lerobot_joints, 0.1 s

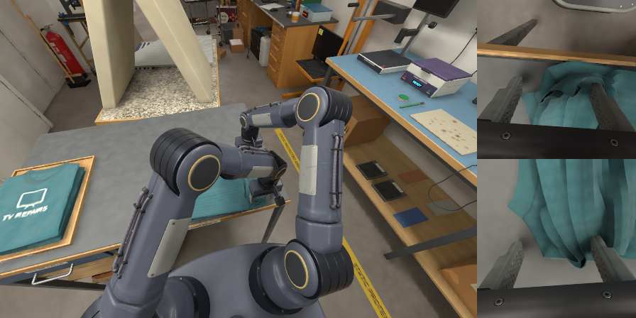R joints 2 49 3 82 -27 52 17, 551 -197 844, 0 4 -100, -1 100 4, 74. L joints -54 65 1 84 -17 51 69, 331 -193 844, 0 4 -100, -1 100 4, 74. Torso joints 504. Base. Head -15 52. Camera 46 -21 1511, 59 -16 -79, -26 -97 0
{"right_j1.pos": 1.9, "right_j2.pos": 49.3, "right_j3.pos": 3.5, "right_j4.pos": 82.3, "right_j5.pos": -26.6, "right_j6.pos": 51.6, "right_j7.pos": 17.0, "right_grip.pos": 67, "left_j1.pos": -54.5, "left_j2.pos": 65.3, "left_j3.pos": 0.6, "left_j4.pos": 83.8, "left_j5.pos": -17.3, "left_j6.pos": 50.6, "left_j7.pos": 68.5, "left_grip.pos": 67, "t1.pos": 504.4, "forward.pos": 0.0, "left.pos": 0.0, "turn_left.pos": 0.0, "pan.pos": -14.9, "tilt.pos": 52.0}

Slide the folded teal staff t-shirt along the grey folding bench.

{"right_j1.pos": 1.0, "right_j2.pos": 49.5, "right_j3.pos": 2.5, "right_j4.pos": 82.3, "right_j5.pos": -27.6, "right_j6.pos": 51.8, "right_j7.pos": 17.9, "right_grip.pos": 60, "left_j1.pos": -54.0, "left_j2.pos": 65.0, "left_j3.pos": 0.9, "left_j4.pos": 84.5, "left_j5.pos": -17.2, "left_j6.pos": 48.9, "left_j7.pos": 68.3, "left_grip.pos": 60, "t1.pos": 504.4, "forward.pos": 0.0, "left.pos": 0.0, "turn_left.pos": 0.0, "pan.pos": -14.8, "tilt.pos": 52.0}
